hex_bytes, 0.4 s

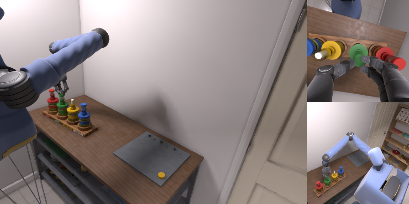R -678 687 1454, -3 100 1, -88 -3 47, 13, tips 0 -18 175, 15 18 176, -15 17 177. Base. Camera 951, 4 44 90, 99 -10 0

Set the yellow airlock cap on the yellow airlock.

88441C691800800800A7880078780A80086880280087380C800800800
